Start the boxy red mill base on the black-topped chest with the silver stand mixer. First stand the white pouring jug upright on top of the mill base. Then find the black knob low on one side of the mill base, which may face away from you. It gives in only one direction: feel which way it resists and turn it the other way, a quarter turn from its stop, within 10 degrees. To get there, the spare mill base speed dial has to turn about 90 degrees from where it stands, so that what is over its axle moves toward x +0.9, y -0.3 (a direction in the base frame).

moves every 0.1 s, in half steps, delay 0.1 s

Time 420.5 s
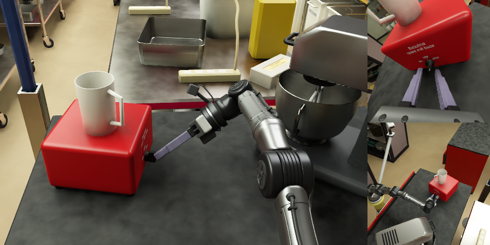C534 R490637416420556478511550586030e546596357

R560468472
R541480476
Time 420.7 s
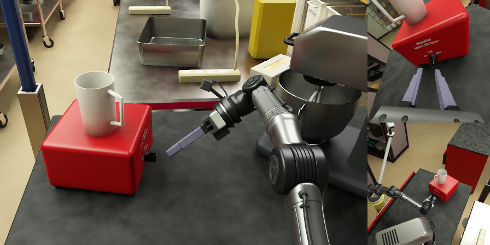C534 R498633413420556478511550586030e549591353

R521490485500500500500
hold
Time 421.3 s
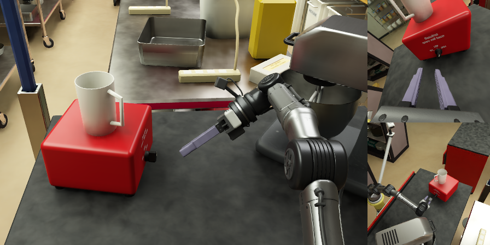C534 R502631410420556478511550586030e551588352

hold
hold
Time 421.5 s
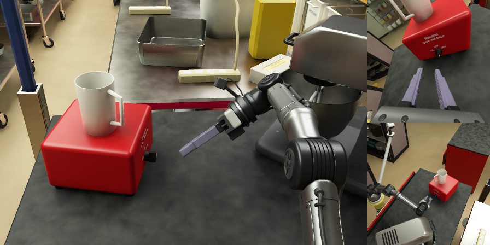C534 R502631410420556478511550586030e551588352

hold
hold
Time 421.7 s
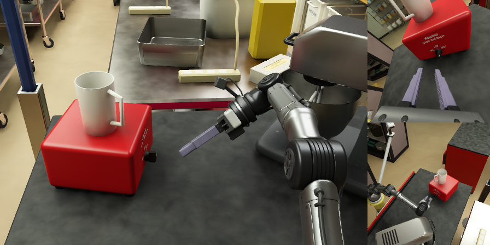C534 R502631410420556478511550586030e551588352

done
